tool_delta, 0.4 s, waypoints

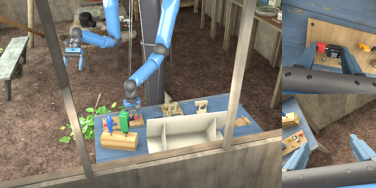R -468 727 1394, -12 72 -68, -98 0 17, 94. L -114 998 1228, -1 100 0, -97 -1 -23, 58. Base. Camera 1854, -4 56 83, 100 7 0

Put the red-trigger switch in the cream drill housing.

R500500500 L511475439498501453490 B500500500
